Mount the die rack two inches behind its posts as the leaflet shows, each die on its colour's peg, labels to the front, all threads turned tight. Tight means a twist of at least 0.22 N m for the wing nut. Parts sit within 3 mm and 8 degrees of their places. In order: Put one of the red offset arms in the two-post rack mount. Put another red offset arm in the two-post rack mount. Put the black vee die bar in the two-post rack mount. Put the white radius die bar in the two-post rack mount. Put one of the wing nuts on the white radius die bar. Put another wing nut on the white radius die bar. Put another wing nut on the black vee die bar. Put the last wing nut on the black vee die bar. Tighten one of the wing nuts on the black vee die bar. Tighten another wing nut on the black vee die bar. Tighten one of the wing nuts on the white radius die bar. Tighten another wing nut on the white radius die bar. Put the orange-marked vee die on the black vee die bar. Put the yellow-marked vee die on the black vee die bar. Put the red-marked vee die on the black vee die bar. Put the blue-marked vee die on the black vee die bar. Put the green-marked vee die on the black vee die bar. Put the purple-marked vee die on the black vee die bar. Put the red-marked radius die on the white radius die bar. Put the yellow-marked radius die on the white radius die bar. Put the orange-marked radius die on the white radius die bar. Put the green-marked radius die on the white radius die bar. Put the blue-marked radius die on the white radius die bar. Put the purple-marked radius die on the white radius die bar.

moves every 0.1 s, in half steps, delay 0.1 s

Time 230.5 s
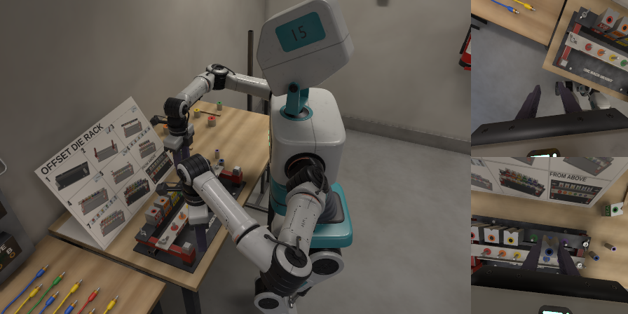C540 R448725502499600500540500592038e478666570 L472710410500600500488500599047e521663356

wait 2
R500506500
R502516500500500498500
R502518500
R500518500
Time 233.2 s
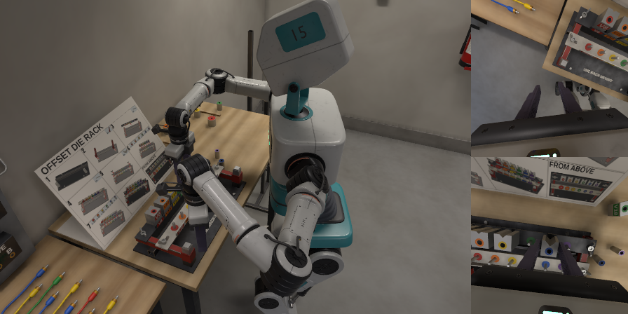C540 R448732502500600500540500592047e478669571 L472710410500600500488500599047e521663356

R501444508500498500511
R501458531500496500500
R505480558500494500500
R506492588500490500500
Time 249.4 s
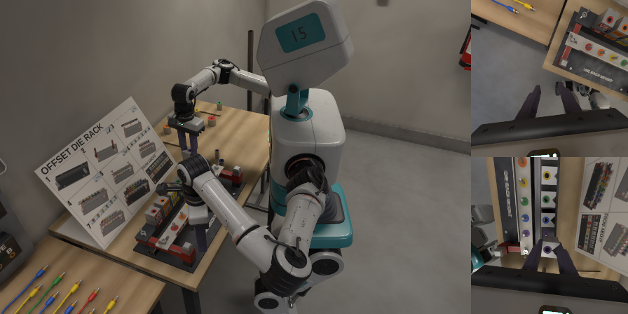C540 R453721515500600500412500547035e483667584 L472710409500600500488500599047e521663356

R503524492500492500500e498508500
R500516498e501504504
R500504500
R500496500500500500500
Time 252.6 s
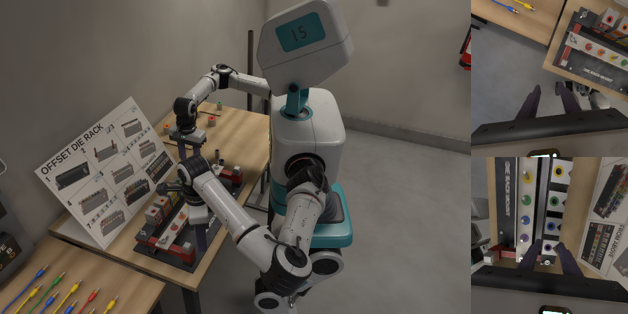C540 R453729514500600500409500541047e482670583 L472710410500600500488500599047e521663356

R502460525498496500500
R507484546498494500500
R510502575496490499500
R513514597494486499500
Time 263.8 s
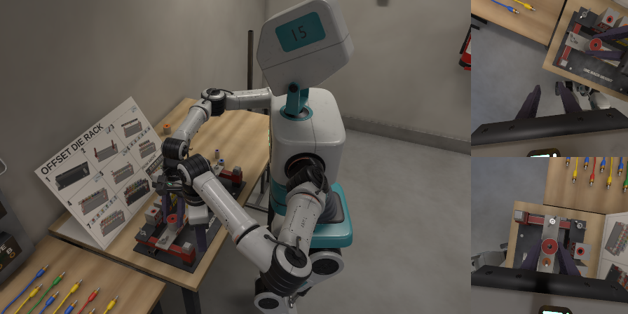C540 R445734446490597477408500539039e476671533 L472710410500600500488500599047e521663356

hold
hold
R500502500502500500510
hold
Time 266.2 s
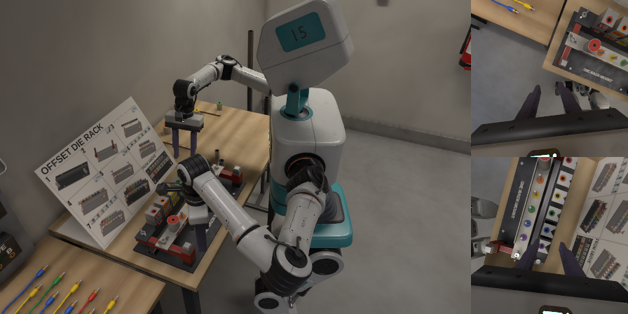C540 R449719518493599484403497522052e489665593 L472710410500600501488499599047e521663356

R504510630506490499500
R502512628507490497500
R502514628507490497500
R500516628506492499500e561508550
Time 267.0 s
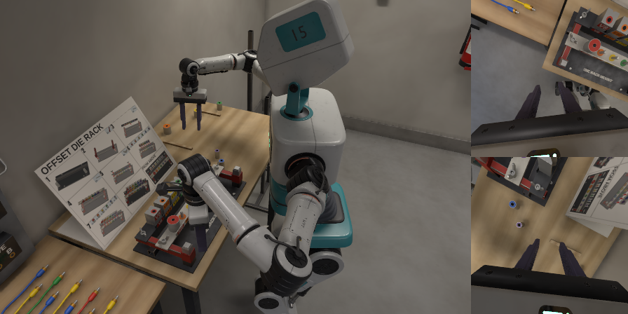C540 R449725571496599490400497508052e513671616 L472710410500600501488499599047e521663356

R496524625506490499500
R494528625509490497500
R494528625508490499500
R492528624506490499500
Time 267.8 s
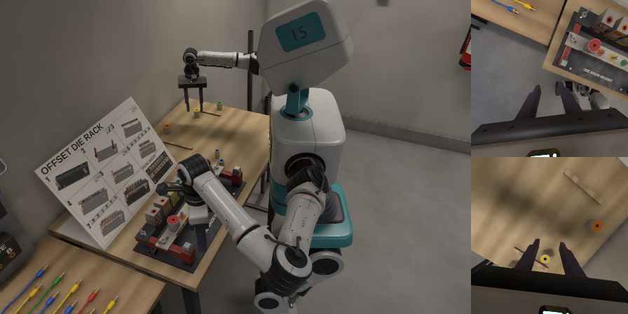C540 R447738630500600497400500492052e521675620 L472710410500600500488500599047e521663356

R493514570
R496510540504496501500
R495504517
hold
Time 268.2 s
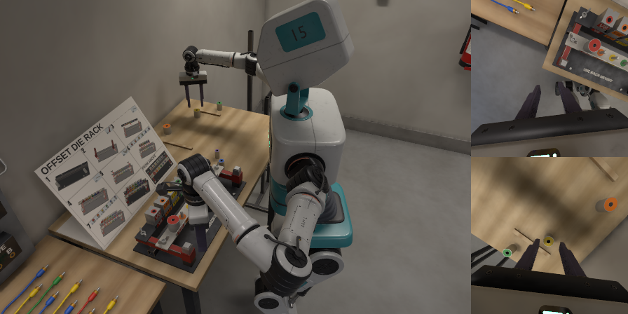C540 R446740641500600499401500488052e518675619 L472710410500600500488500599047e521663356

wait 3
R500500500
hold
hold
R502512498
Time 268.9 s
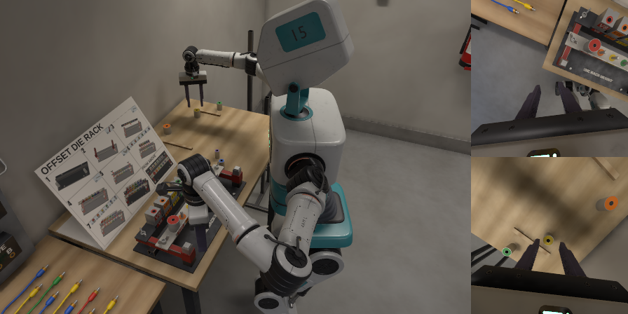C540 R446740641500600500401500489052e518675619 L472710410500600500488500599047e521663356

R505524497
R504538499
R504548501
R502542500
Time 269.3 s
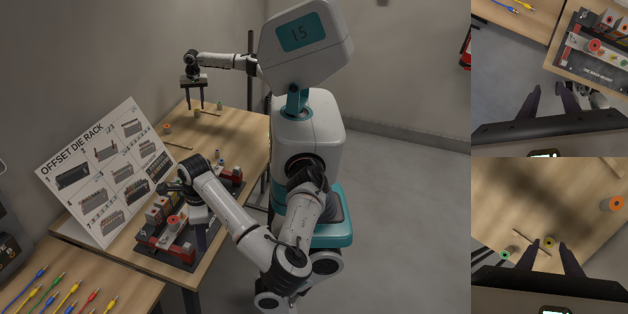C540 R447746640500600500401500489052e519678619 L472710410500600500488500599047e521663356

R500526498
R500512498
hold
hold
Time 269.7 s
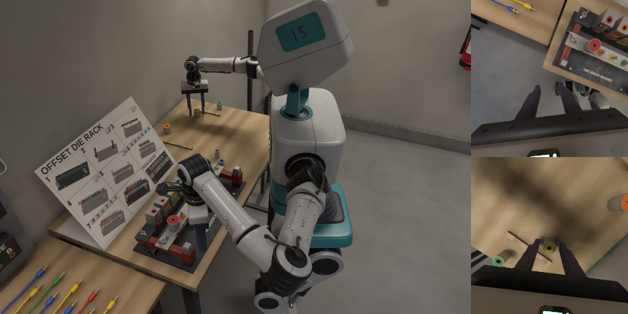C540 R447752640500600500401500489052e519679619 L472710410500600500488500599047e521663356

R500500500500500500460
R500500500500500500460
R500500500500500500460
R500500500500500500460
hold
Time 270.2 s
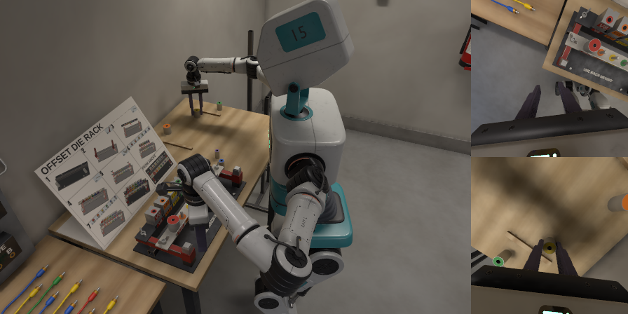C540 R447752640500600500401500489031e519679619 L472710410500600500488500599047e521663356

hold
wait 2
R500486500
R500474500
R499466496
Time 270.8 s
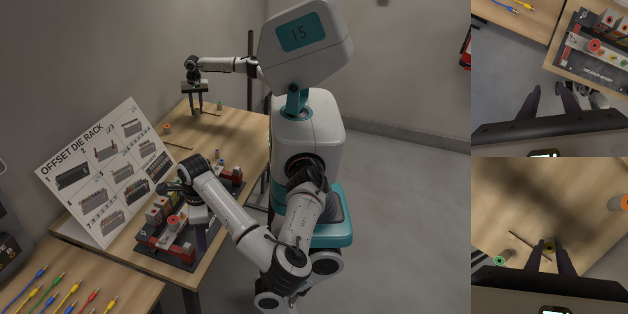C540 R447749640500600500401500489031e519678619 L472710410500600500488500599047e521663356

R500466488500498500500
R503470466500494500500
R507472442500490500500
R507466416500486500500
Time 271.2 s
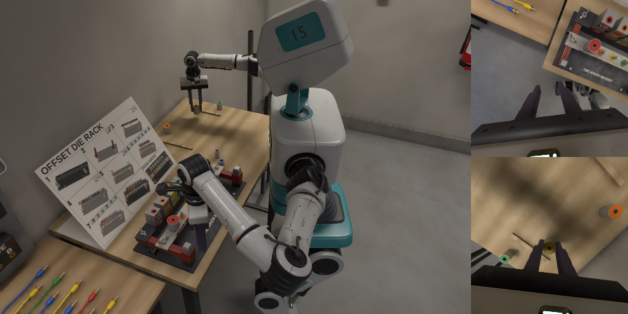C540 R447743635500600500401500485031e521677620 L472710410500600500488500599047e521663356

R508458398498482500500
R512456388498480500500
R512456386498480498500e498484498
R510454386498480498500
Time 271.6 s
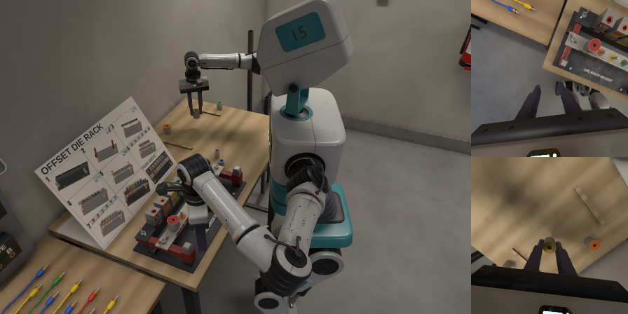C540 R450733609500600500405500470031e524674622 L472710410500600500488500599047e521663356

R510456384498480498500
R512456384498480500500
R510456384498480500500
R510460384498480500500
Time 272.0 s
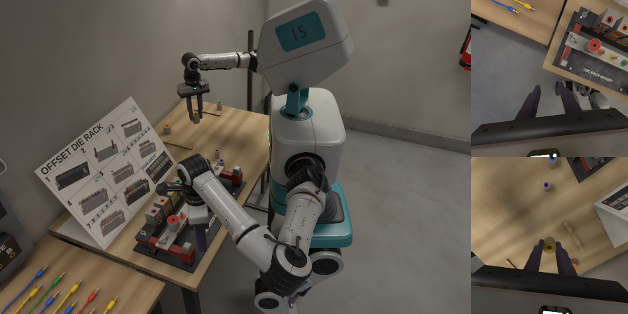C540 R452724584500600500410500456030e518671619 L472710410500600500488500599047e521663356

R508464384498480500500e450476470
R509468382498480498500
R509470380498478498500
R509474380498478500500
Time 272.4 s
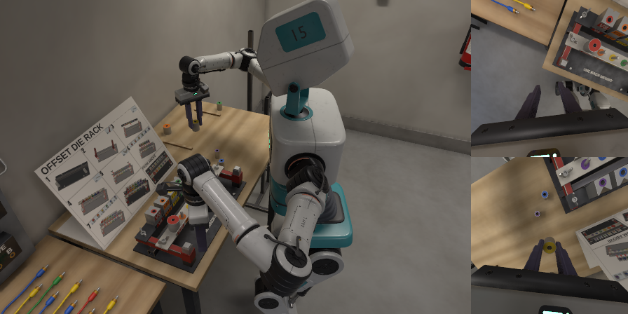C540 R455717558501600500419501442030e505667610 L472710410500600500488500599047e521663356

R509478382498478502500
R509482380498478500500e439480436
R507486380500478500500e441474426
R507492380500478500500
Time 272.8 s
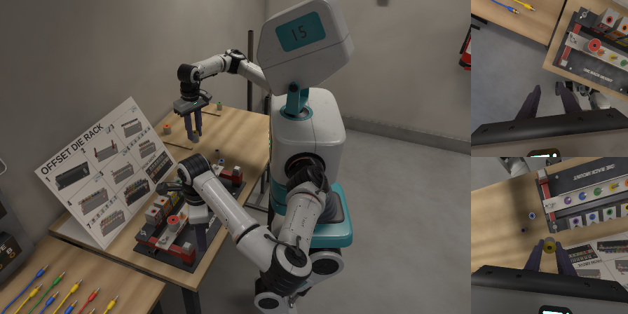C540 R457713531501600500430501429030e491662595 L472710410500600500488500599047e521663356

R505494379498478500500
R505496379498476500500
R507498380498476502500
R507498380498478502500
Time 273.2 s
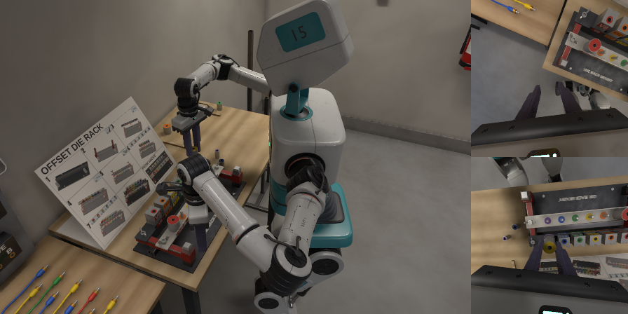C540 R458712507501600501442501419030e482660580 L472710410500600500488500599047e521663356

R505500381498478502500
R500510387500478502500
R494524396500482502500
R487544419498488500500
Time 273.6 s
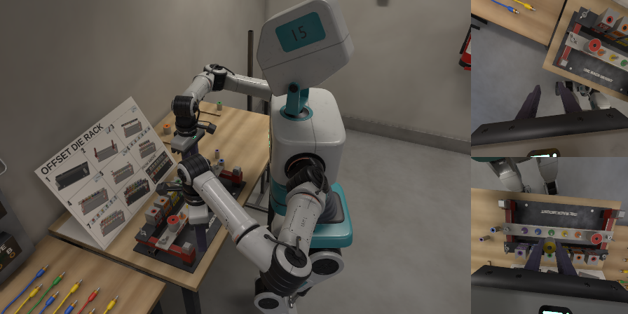C540 R459715479501600501457501410030e476660550 L472710409500600500488500599047e521663356

R480558446498492502500
R480550473
R485532490
R492516497
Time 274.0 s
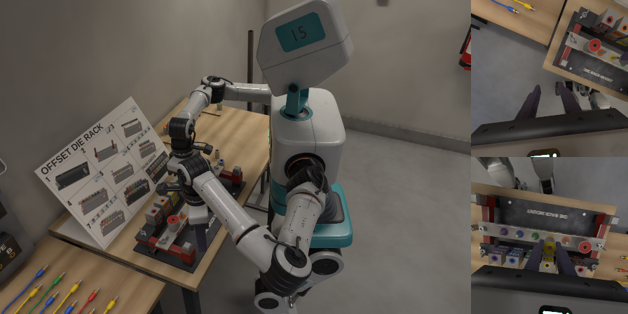C540 R455724471500600500461500408030e476664543 L472710410500600500488500599047e521663356

hold
hold
hold
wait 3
R500506500
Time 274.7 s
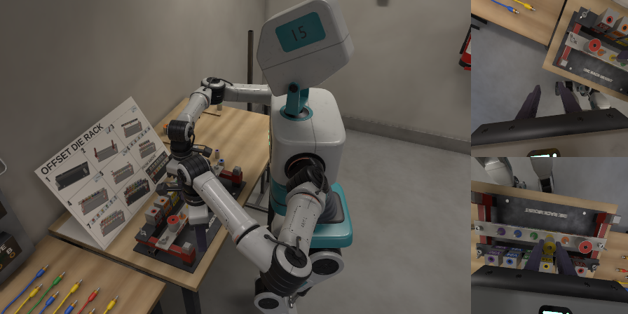C540 R455726470500600500461500408031e475665543 L472710410500600500488500599047e521663356

R500514500500500498500
R500520500
R500520500
R500524500
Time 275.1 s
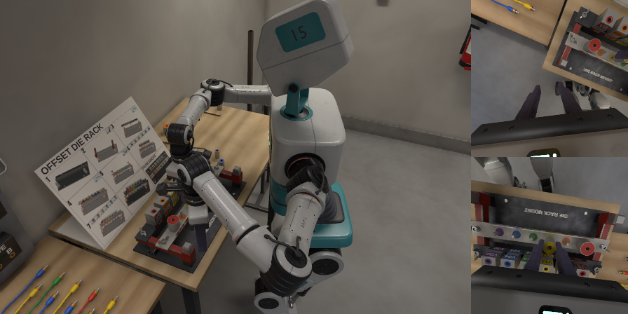C540 R455729470501600500461500408031e475667543 L472710410500600500488500599047e521663356

R500528500
R500524500
R500516500
R500508500
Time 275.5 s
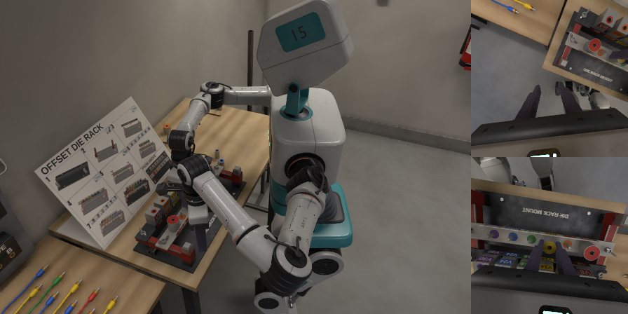C540 R455735470501600500461500408031e475670543 L472710410500600500488500599047e521663356

hold
hold
R500506500500500500510
hold
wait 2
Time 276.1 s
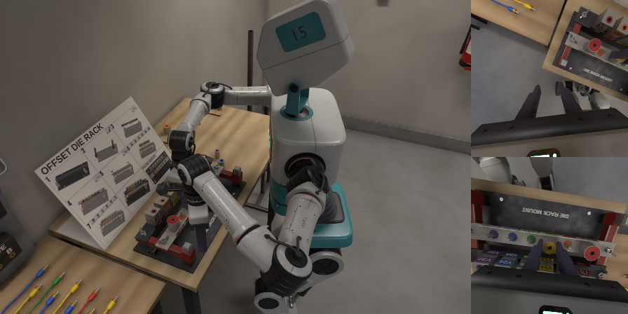C540 R455736470501600500461500408041e475670543 L472710410500600500488500599047e521663356

hold
hold
hold
R498484500
R500466502
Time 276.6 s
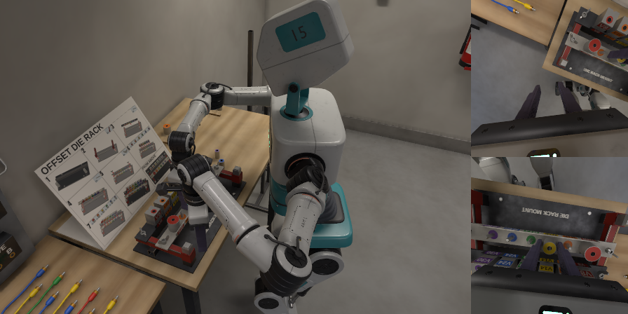C540 R455734470501600500461500408041e475670543 L472710410500600500488500599047e521663356

R499444506
R497428516500502500516
R495438544502504502500
R493462572504508503500
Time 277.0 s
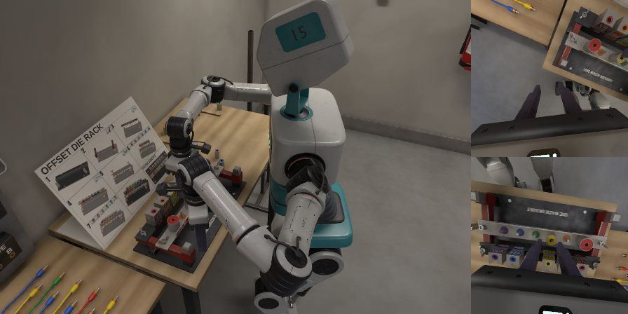C540 R454722473500600500460500408041e475665544 L472710409500600500488500599047e521663356

R488482601504510503500
R485494621506512503500
R486500627506514503500e520494602
R486502629506514503500
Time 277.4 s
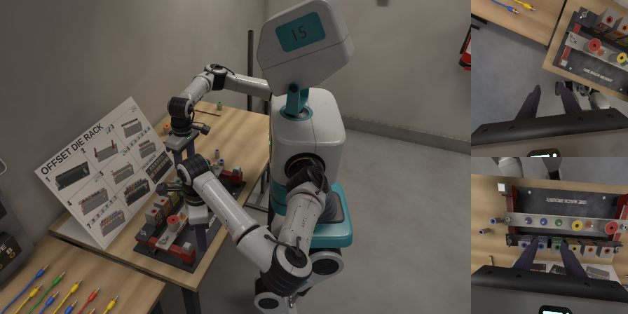C540 R451719497497600503452501412057e477662562 L472710410500600501488499599047e521663356

R484504629506512503500
R480506628506512503500
R476508628508514503500
R472512627508514503500
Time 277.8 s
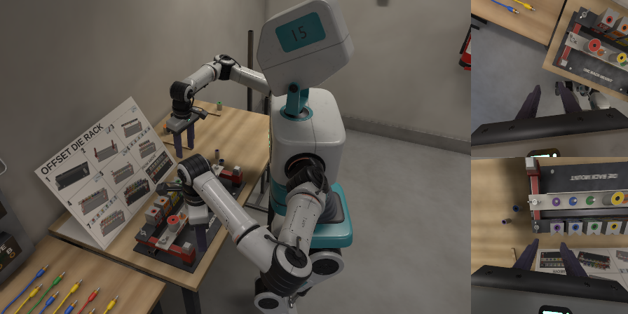C540 R446720529494600507442503418057e487663589 L472710410500600501488499599047e521663356

R466518624505514505500
R462520624505514505500
R459524621505514505500e539510547
R455528618505514507500e531510535
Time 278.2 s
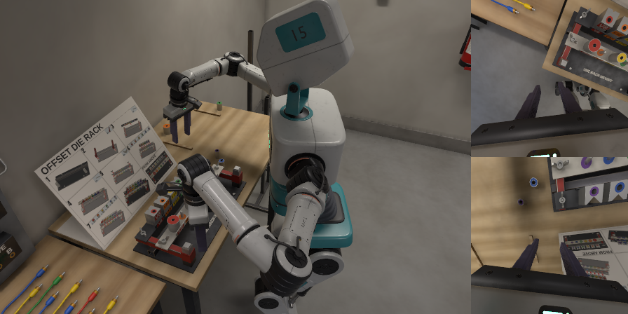C540 R438724557492599511434503425057e496666602 L472710410500600501488499599047e521663356

R449530615505514507500e526514528
R448534613505514507500
R444538611505514507500
R442538608505514509500
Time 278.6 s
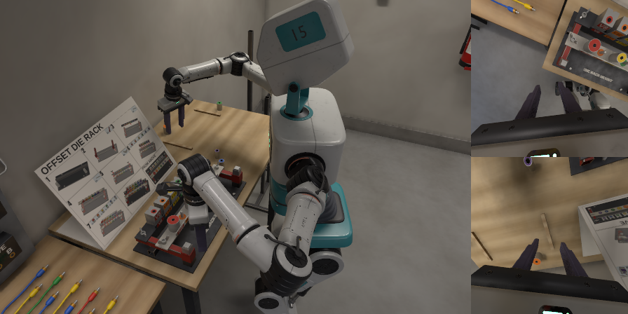C540 R426732582489598515426502433057e500670607 L472710410500600500488500599047e521663356

R446536599505514509500
R454530588505512507500
R466520561503508505500
R478512535503504505500
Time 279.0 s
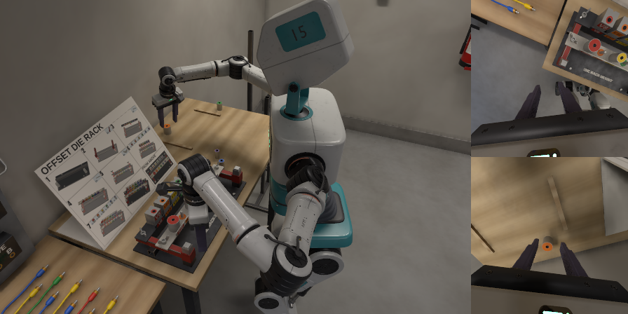C540 R417738600487597518420501439057e500673606 L472710410500600500488500599047e521663356

R488504514
hold
R498500498
hold
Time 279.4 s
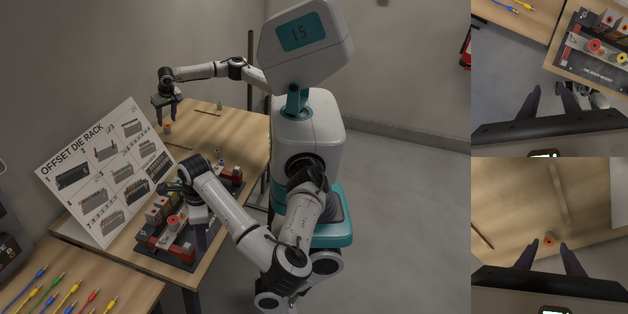C540 R415739603486597520420500440057e499674606 L472710410500600500488500599047e521663356

hold
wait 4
R497510504
R497524506
R494540509
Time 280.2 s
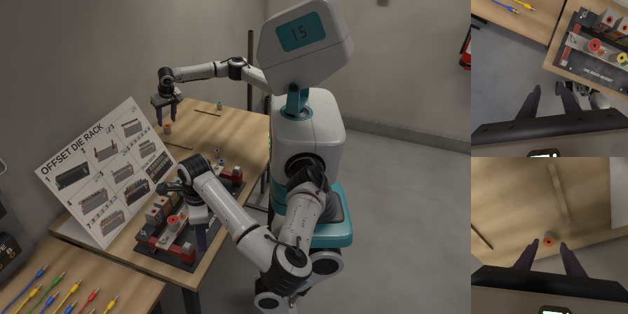C540 R415741604485597520420500440057e499675605 L472710410500600500488500599047e521663356

R492548511
R494542509
R497528506
R497512504
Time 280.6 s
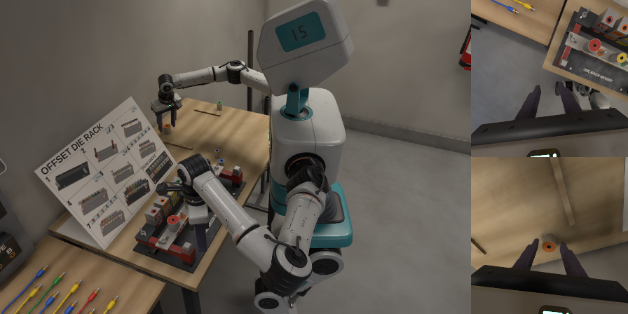C540 R414750606486597520420500440057e497678604 L472710410500600500488500599047e521663356

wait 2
R500500500500500500460
R500500500500500500460
R500500500500500500460
hold
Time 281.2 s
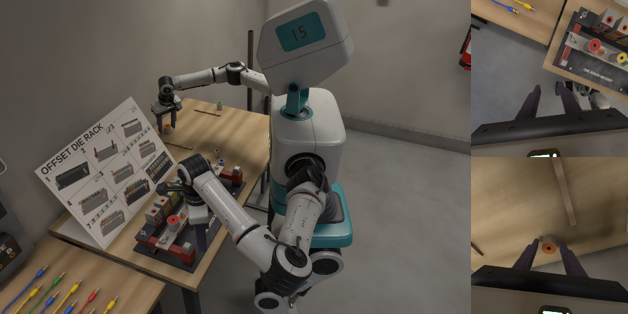C540 R413751606485597520420500440052e497679604 L472710410500600500488500599047e521663356

R500500500500500500460
R500500500500500500465
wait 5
R500486498
R503472496
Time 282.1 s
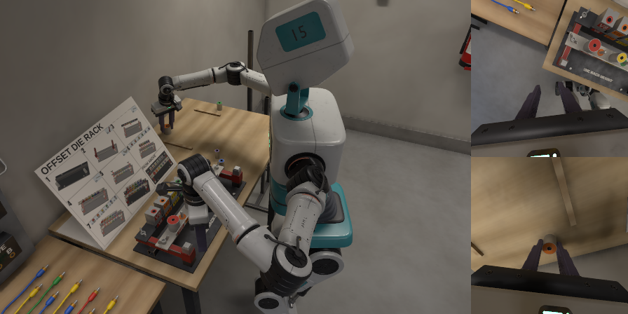C540 R414750606486597520420500440035e497678604 L472710410500600500488500599047e521663356

R507458481500494500500
R516450462498486498500
R529446434498478498500
R540448411497470495500
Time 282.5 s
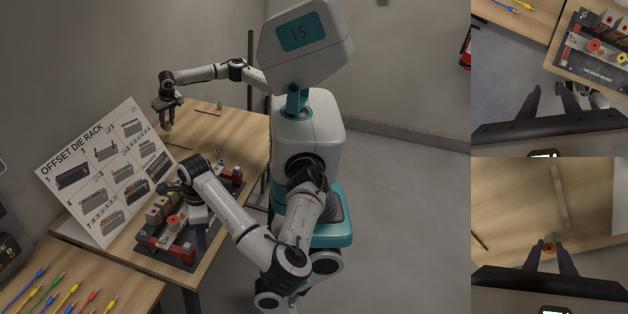C540 R417740597484597518426500432035e500674607 L472710410500600500488500599047e521663356

R546448402497466493500
R549446398497464493500e508470503
R549446396497464495500
R547446394497464495500
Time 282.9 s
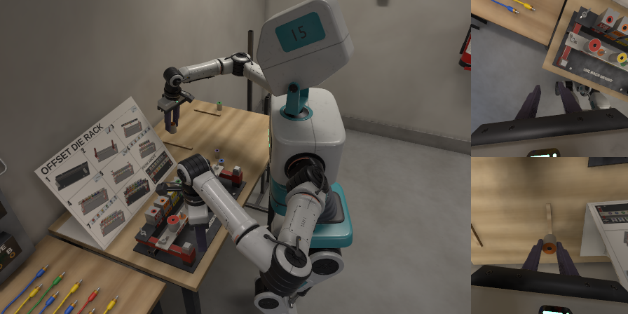C540 R427730578484598513444502417035e502670608 L472710410500600500488500599047e521663356

R544450391497462495500
R542454389496462497500
R538458387498464498500
R535464382498464498500
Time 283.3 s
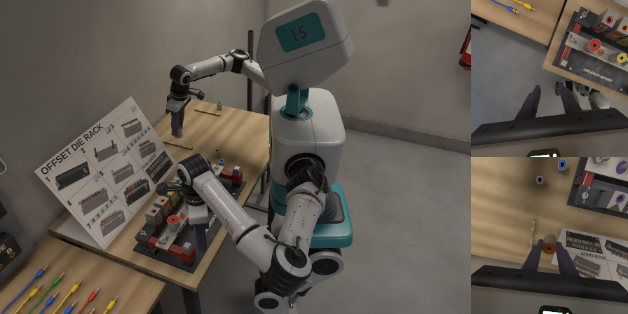C540 R437719551483598506473501404035e498664603 L472710410500600500488500599047e521663356

R529470379496462499500
R525472378496462501500
R523478378498464502500e459478437
R519484378498464502500e459478429
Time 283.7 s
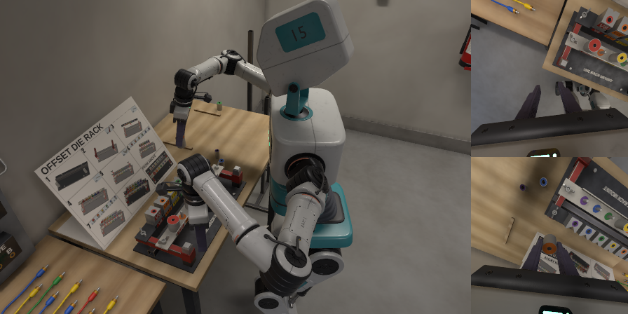C540 R444713524482598499502500400035e489660591 L472710410500600500488500599047e521663356

R515490377498466502500e460486423
R514492375498466502500e463492417
R510496374497466504500e467494412
R508496376497466504500
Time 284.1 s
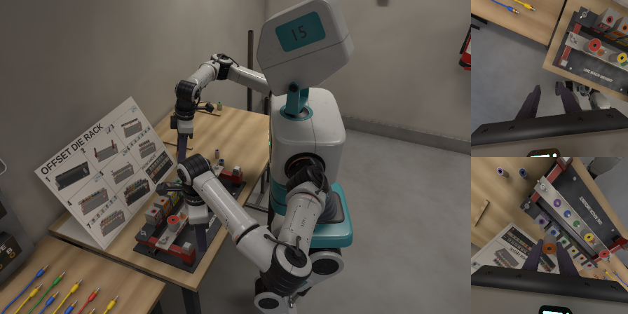C540 R446712500482598494525499403035e482658577 L472710410500600500488500599047e521663356

R508498376497466506500
R507500378497468506500
R506506386499470506500
R506518398497472506500
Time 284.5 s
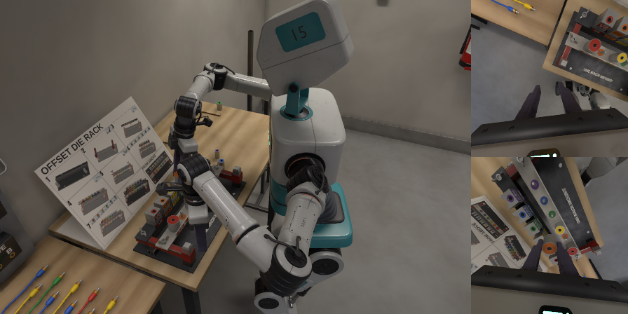C540 R448712469481598489551500414035e477658550 L472710410500600500488500599047e521663356

R505540428497480504500
R501556458497488504500
R499552482
R499536496
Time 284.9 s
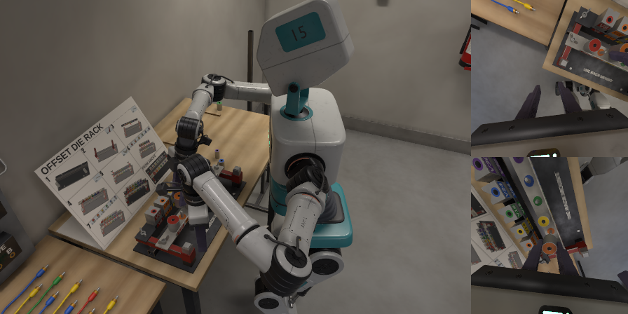C540 R449723458481597485560500420035e476663542 L472710410500600500488500599047e521663356

R500516502
hold
hold
hold
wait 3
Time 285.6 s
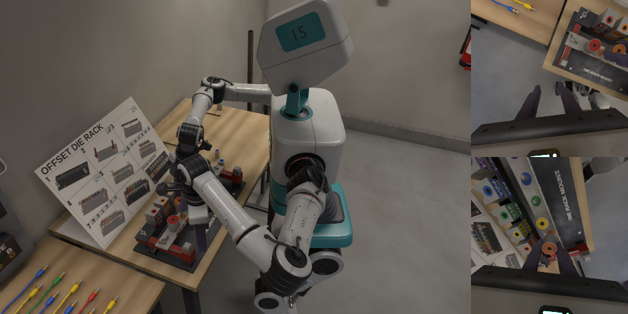C540 R449725458480597485560500420035e476664542 L472710410500600500488500599047e521663356

R500508500
R500516498
R500518498
R500518500502500502500
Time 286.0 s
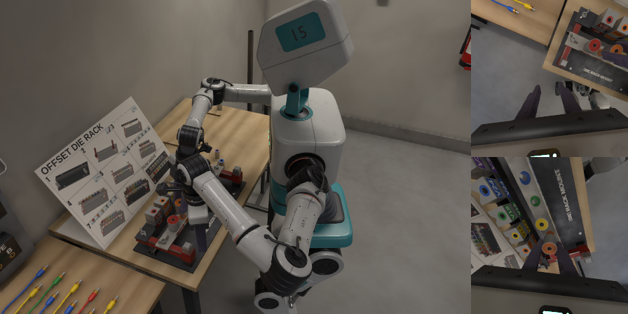C540 R449728458480597485560500420035e475666542 L472710410500600500488500599047e521663356

R502524500
R502528500500500500500
R500524500
R500516502
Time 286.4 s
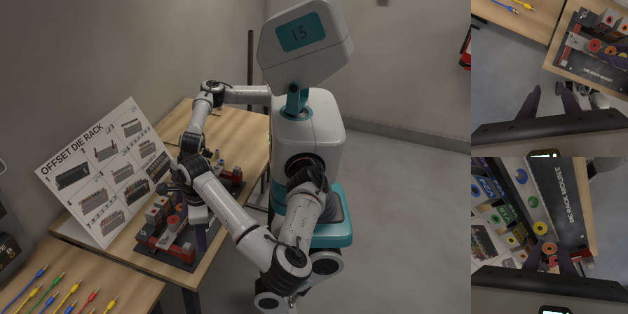C540 R449734458480597486560500420035e475669542 L472710410500600500488500599047e521663356

R500508500
hold
hold
R500502500500500500510
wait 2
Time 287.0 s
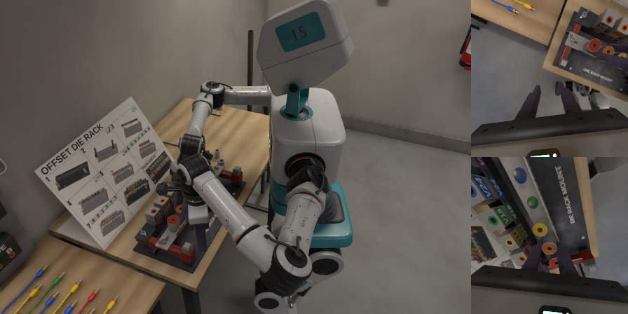C540 R449735458480597485560500420035e475669542 L472710410500600500488500599047e521663356

hold
hold
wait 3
R500486500
R500468500
